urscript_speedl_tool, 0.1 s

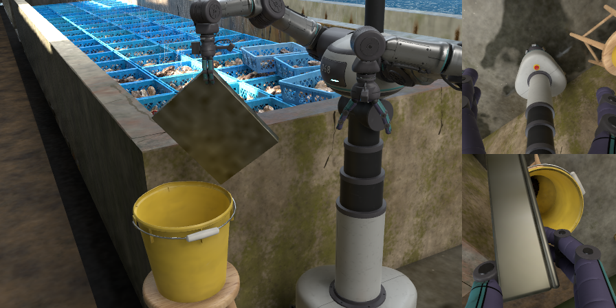R -74 314 1284, -1 99 -10, -13 -10 -99, 0, tips 0 -4 94, 8 5 97, -8 5 97. L 254 359 986, 0 100 0, -94 0 35, 83, tips 0 50 96, 8 -49 97, -8 -49 97. Camera 1363, -2 38 93, 100 6 0

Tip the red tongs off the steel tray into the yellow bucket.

speedl(in_tool([-0.006, 0.007, 0.003, -0.02, 0.02, -0.04]), a=5) # right
rq_move(255) # right
set_thumb([0.000, 0.000, 0.000]) # right
set_index([0.000, 0.000, 0.000]) # right
set_middle([0.000, 0.000, 0.000]) # right
speedl(in_tool([0.000, 0.000, 0.000, 0.00, 0.00, 0.00]), a=5) # left
rq_move(0) # left
set_thumb([0.000, 0.000, 0.000]) # left
set_index([0.000, 0.000, 0.000]) # left
set_middle([0.000, 0.000, 0.000]) # left
